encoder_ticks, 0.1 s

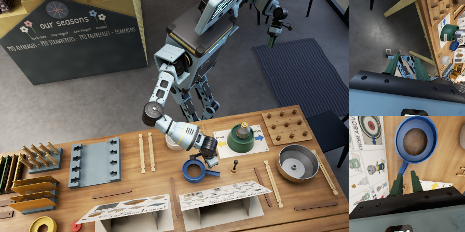R joints 117 72 -117 92 -88 72 -49, 451 -495 131, 0 0 -100, -93 37 0, 22. L joints 122 108 -108 124 113 -72 13, 301 406 217, 17 -54 -83, -3 -84 54, 42. Torso joints 476. Base. Camera 773 -984 1469, -41 38 -83, 76 64 -8
3374,2870,720,3097,1048,2869,1489,22,3440,3282,817,3462,3338,1234,2193,42,476,0,0,2048

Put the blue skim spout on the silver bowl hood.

3342,2878,720,3042,1056,2840,1359,26,3440,3281,817,3462,3338,1234,2193,42,475,0,0,2048
